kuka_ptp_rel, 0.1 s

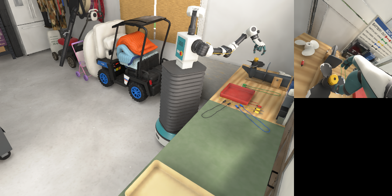R joints 74 -12 53 -47 -108 61, 648 -225 1101, 3 -5 -100, 32 -95 6, 59, tips 15 11 125, 24 84 126, 6 85 126, -10 40 66, -22 39 60. Torso joints 310. Base. Camera -982 -1558 1784, 29 78 -55, 94 -34 0

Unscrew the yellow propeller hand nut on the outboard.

PTP_REL {A1 1.09, A2 0.21, A3 -2.89, A4 0.96, A5 -0.70, A6 3.54}
GRIP(54.9)
